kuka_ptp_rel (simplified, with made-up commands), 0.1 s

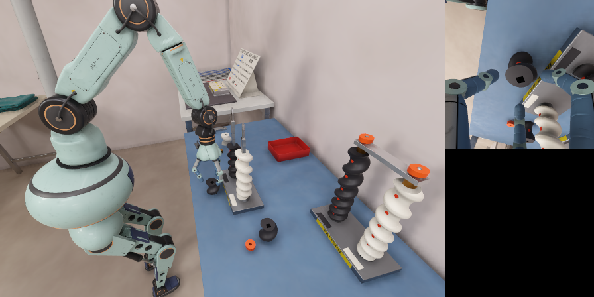R joints 24 35 120 -28 19 29, 331 -221 76, -9 -19 -98, 90 -44 0, 70, tips 0 -43 147, 37 22 146, -37 22 146. Torso joints 269. Base. Camera 78 -774 619, 41 72 -56, 84 -53 -7

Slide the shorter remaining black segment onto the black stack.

PTP_REL {A1 -0.10, A2 1.20, A3 -0.45, A4 -1.03, A5 -0.59, A6 1.40}
GRIP(70.1)
